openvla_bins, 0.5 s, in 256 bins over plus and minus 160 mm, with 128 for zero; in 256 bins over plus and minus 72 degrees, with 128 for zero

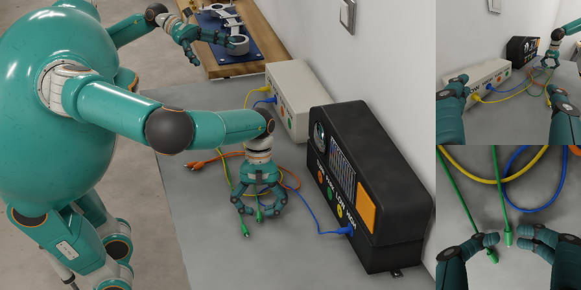R 97 164 1711, 3 91 42, 100 -1 -5, 24, tips 0 -21 129, 12 20 131, -12 20 130. L -11 -264 2059, 73 53 -44, -68 45 -58, 126, tips 0 75 145, 12 -74 147, -12 -74 147. Base. Camera 1097, -4 -83 -55

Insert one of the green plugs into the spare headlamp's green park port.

129 134 132 128 128 128 16 128 132 128 128 123 128 128 122 128 128 128 128 128 128 128 255 128 128 128 128 128 128 128 128 128 128 128 128
